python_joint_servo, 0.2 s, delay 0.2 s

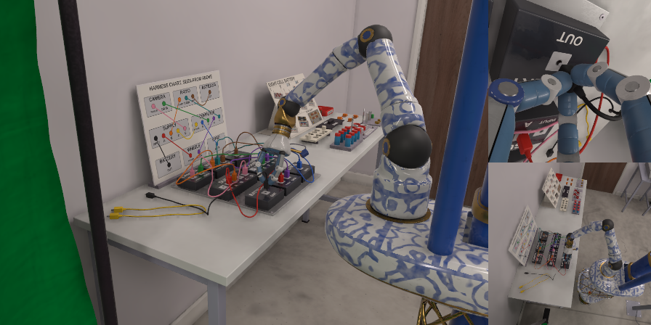R joints 57 41 44 110 3 48 -107, 462 -35 881, 0 52 -85, 6 85 52, 6, tips 0 -6 144, 12 3 146, -13 5 147. Torso joints 509. Base. Camera -92 1018 1375, 49 -80 -34, -85 -52 0
arm.servo_j([0.988, 0.724, 0.768, 1.928, 0.058, 0.837, -1.871])
arm.gripper.move(0.006)
arm.move_thumb(0.000, -0.006, 0.144)
arm.move_index(0.012, 0.003, 0.146)
arm.move_middle(-0.013, 0.005, 0.147)
torso.move(0.509)
base.move(0.000, 0.000, 0.000)

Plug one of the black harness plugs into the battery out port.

arm.servo_j([0.977, 0.737, 0.759, 1.919, 0.053, 0.842, -1.863])
arm.gripper.move(0.004)
arm.move_thumb(0.000, 0.005, 0.138)
arm.move_index(-0.011, -0.007, 0.132)
arm.move_middle(0.010, -0.006, 0.132)
